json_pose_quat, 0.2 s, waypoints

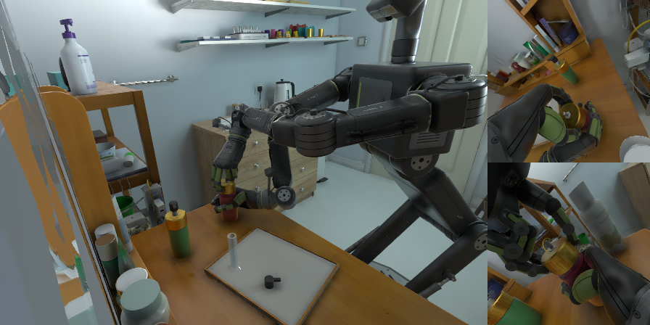R 596 13 59, 93 31 -20, 31 -95 0, 9, tips 15 32 122, 21 63 124, 5 49 123, -12 57 120, -27 73 109. L 560 0 128, 0 -1 -100, -64 -77 1, 47, tips 15 -15 124, 24 -77 125, 6 -77 125, -11 -43 56, -22 -42 51. Base. Camera 583 734 510, -10 -91 -39, -99 13 -5
{"right": {"position": [0.596, 0.013, 0.059], "rotation": [0.099, -0.766, -0.124, -0.623], "gripper": 0.009, "thumb": [0.015, 0.032, 0.122], "index": [0.021, 0.063, 0.124], "middle": [0.005, 0.049, 0.123], "ring": [-0.012, 0.057, 0.120], "little": [-0.027, 0.073, 0.109]}, "left": {"position": [0.560, 0.000, 0.128], "rotation": [0.004, 0.940, -0.341, 0.000], "gripper": 0.047, "thumb": [0.015, -0.015, 0.124], "index": [0.024, -0.077, 0.125], "middle": [0.006, -0.077, 0.125], "ring": [-0.011, -0.043, 0.056], "little": [-0.022, -0.042, 0.051]}, "base": [0.000, 0.000, 0.000]}

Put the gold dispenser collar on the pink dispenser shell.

{"right": {"position": [0.597, 0.013, 0.059], "rotation": [0.099, -0.767, -0.124, -0.622], "gripper": 0.000, "thumb": [0.016, 0.053, 0.115], "index": [0.020, 0.055, 0.122], "middle": [0.005, 0.048, 0.122], "ring": [-0.012, 0.053, 0.119], "little": [-0.027, 0.070, 0.109]}, "left": {"position": [0.560, 0.001, 0.126], "rotation": [0.001, 0.965, -0.263, 0.001], "gripper": 0.033, "thumb": [0.016, -0.039, 0.120], "index": [0.023, -0.065, 0.123], "middle": [0.006, -0.065, 0.122], "little": [-0.021, -0.041, 0.052]}}
